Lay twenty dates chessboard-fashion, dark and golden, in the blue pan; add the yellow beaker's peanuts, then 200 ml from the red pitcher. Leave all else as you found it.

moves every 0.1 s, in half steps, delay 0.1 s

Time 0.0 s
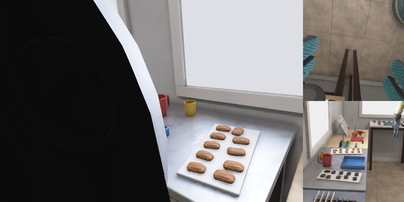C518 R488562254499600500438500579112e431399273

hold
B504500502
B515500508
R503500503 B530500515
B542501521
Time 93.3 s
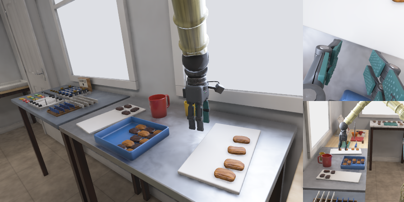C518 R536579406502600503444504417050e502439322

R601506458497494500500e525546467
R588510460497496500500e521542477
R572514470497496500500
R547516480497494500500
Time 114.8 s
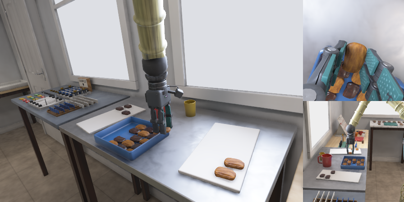C518 R497580409500600500445500416035e492427334

R405500550500510500500e456478579
R404502548500512500500
R407502549501512502500
R418502543501510502500
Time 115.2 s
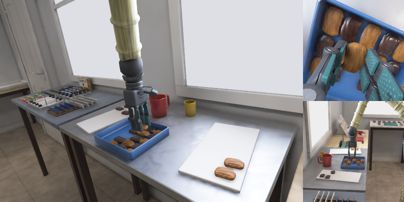C518 R476580420500600500438500421035e481421353

R430504537501510502500
R449506525501508502500
R467508516500506500500
R486506508500504500500
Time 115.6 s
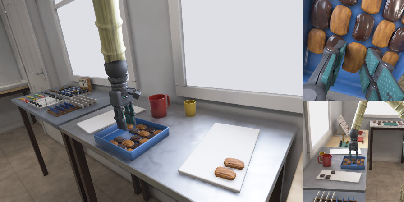C518 R463581427500600500433500426035e471419367

hold
R500498500501500502500
hold
R500504500
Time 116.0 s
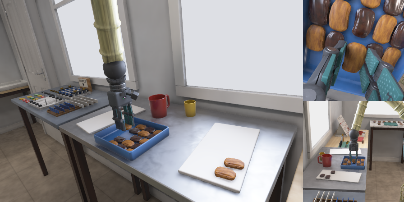C518 R462582428500600500432500427035e469419369

R500524500
R500540500
R500536500
R500520500
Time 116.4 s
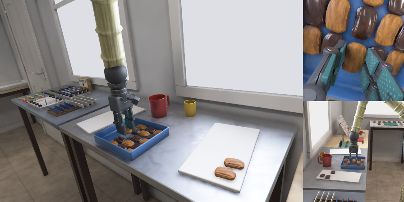C518 R462588428500600500432500427035e469422373

R500508500
R499502498500500500504
hold
hold
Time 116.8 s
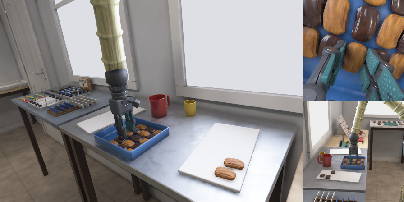C518 R462590428500600500432500427039e469424375

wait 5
R500500500
hold
hold
R500468500e506482471
R500436503e505468449
R496442525e501478467
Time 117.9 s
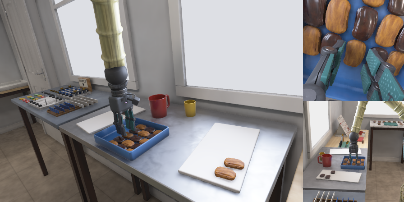C518 R462585428500600500432500427039e470422373

R489468553500502500511e500502503
R489488583e497520530
R487498597e494530546
R483500599500502500500e492536553
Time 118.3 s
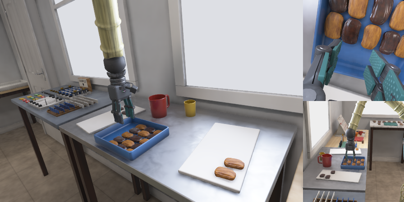C518 R460579441500600500431500427050e469421371

R485498601e490536554
R485504601e489540555
R485508601500502500500e485542558
R485510601e482546560
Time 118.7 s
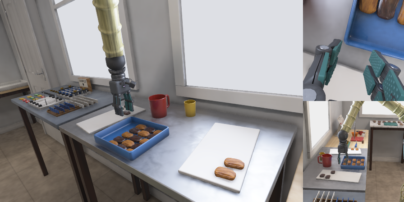C518 R457579463500600499430499428050e467429383

R485510598502502499500e483546557
R487514587e482544550
R489516573
R494518549503502500500
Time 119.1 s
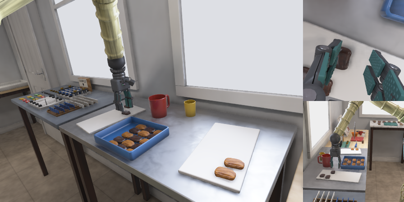C518 R454582484500600499430499429050e464440396

R497518527
R499512508
hold
hold
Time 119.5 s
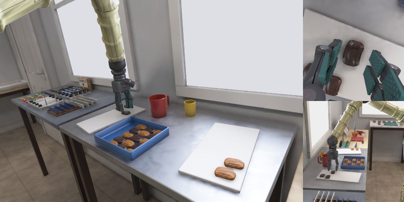C518 R453585489500600500429500430050e462445401

R498520501
R500538503
R500534503
R498516501
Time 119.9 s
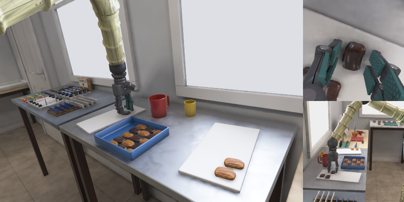C518 R453590489500600500429500429050e462448402

hold
R499500498500500500484
hold
hold
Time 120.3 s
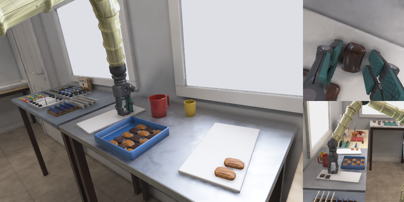C518 R452591489500600500429499429039e462449403

hold
hold
hold
R500478497502498499500
R503456490503498498500
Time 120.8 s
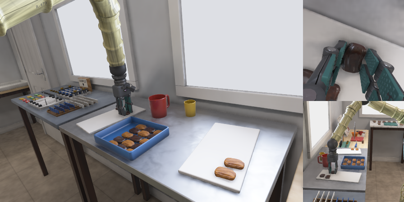C518 R453591489500600500429499430036e462449403

R509446461503498498500
R515452432503498498500
R520468416503498498500e515440442
R521488407502498496500e514448445
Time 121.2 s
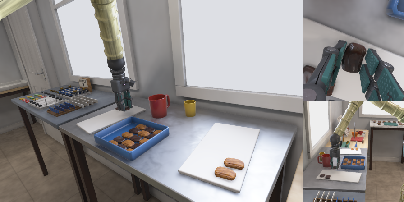C518 R455581481501600502430503428036e462437395

R522500405502498496500
R521504407
R518504417502498499500
R515506429502498496500
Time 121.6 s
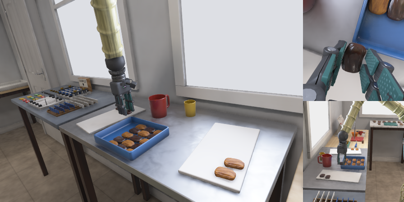C518 R459580461504600505431506428036e465427384

R512508449
R506508471500500497500
R503506488
R502502496
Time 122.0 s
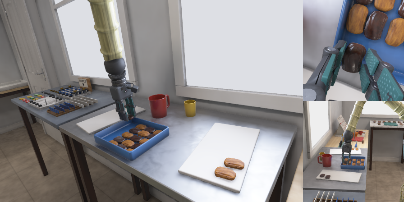C518 R462581449506600507432509427036e463422381

hold
hold
R498526501
R500550500
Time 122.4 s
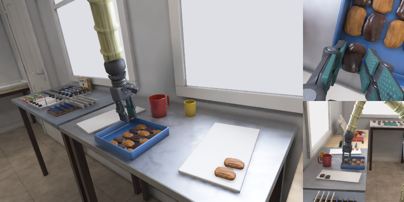C518 R462582449506600506432509427036e463422381

R501548502
R501528502
R499514498
R499506498500498500504
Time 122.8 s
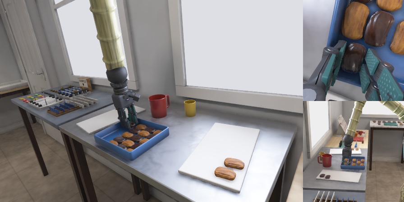C518 R463591449506600506432509427036e462427387

hold
hold
hold
hold
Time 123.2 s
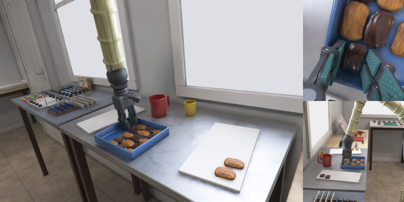C518 R463592449506600506433508427040e462428387

hold
hold
R498458501
R502422496e512456442
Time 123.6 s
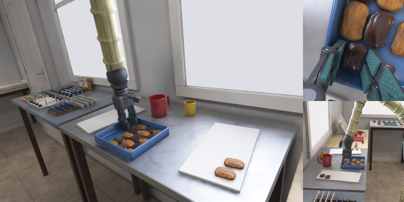C518 R462591449506600506433508427040e462428387

R518432477e525464432
R538466460498498501510e537484436
R560490443e547494433
R570496433498496501500e554498428
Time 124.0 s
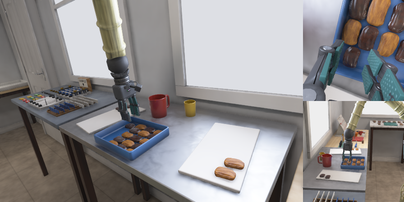C518 R468579443506600506433508426050e467421374

R570498426498496501500e552500425
R570498423498498501500e550504423
R573500427498498501500e546506421
R574500428498496501500
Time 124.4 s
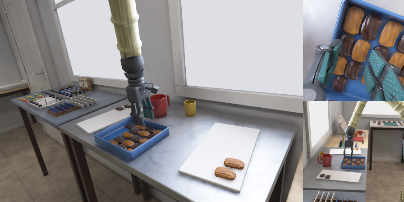C518 R484578426504600505435507425050e478421358

R573500427
R573500427497498500500
R571500428497496500500
R571502428497496500500e536520414
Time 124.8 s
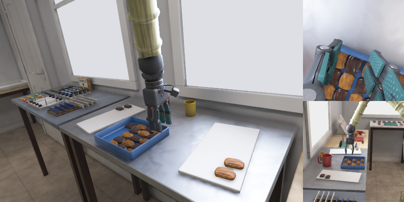C518 R500579410503600504437505423050e487423340

R573502427498498501500e535522412
R572502425498498501500e528522417
R573502427497496500500e524522421
R571502428e519524424
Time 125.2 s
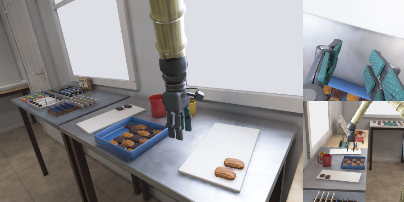C518 R516579394502600503439504421050e495428320

R571504428497498500500e517526425
R571506428497496500500
R573506427497496500500
R571506431497498500500
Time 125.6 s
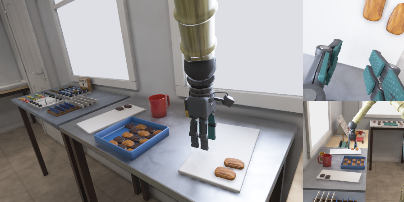C518 R532580378501600502441502419050e499434302

R561508438498498501500
R551512448498496501500e510532456
R536516464497498500500e509526476
R520518480497498500500
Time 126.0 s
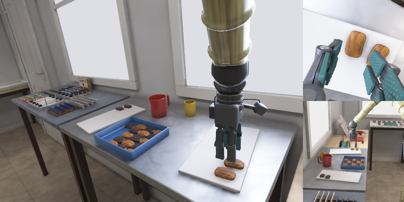C518 R545583365500600501443501418050e501441289

R508510494
hold
hold
hold
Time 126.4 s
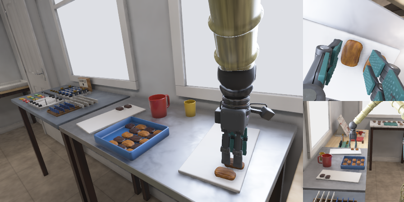C518 R547585363500600500443500418050e503443288

R498500501
hold
hold
R497498502
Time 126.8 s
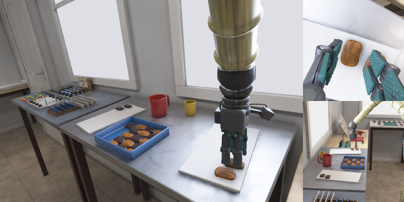C518 R547585363500600500443500418050e503443288

hold
hold
hold
R504508509500498500500
R507516517
